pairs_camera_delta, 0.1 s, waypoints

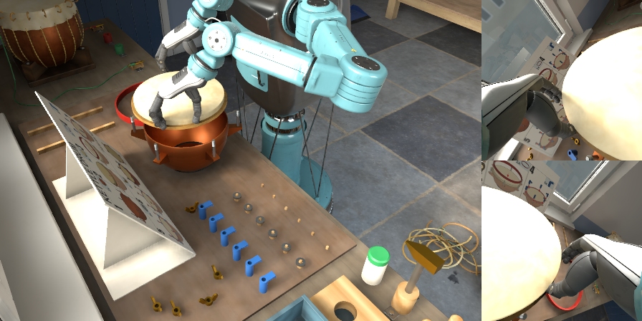R -164 -243 1140, 0 74 67, -100 1 -1, 58, tips 12 10 124, 19 85 125, 4 83 125. L -142 -94 973, 0 75 66, 98 -13 14, 60, tips 11 -10 124, 19 -85 125, 4 -84 125. Base. Camera 790, -1 -75 -67

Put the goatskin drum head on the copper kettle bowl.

R: position x=+11 y=+11 z=+0 rotation rx=-0.4 ry=+0.1 rz=-0.2 grip=-2 thumb thumb_x=+3 thumb_y=+0 thumb_z=+0 index index_x=+2 index_y=-1 index_z=+0 middle middle_x=+0 middle_y=+0 middle_z=+0 | L: position x=+6 y=+7 z=+4 rotation rx=+0.3 ry=+1.0 rz=+0.8 grip=-2 thumb thumb_x=+4 thumb_y=-1 thumb_z=+0 index index_x=+2 index_y=+1 index_z=+0 middle middle_x=+0 middle_y=+1 middle_z=+0 | base forward=+0 left=+1 turn_left=+0.0
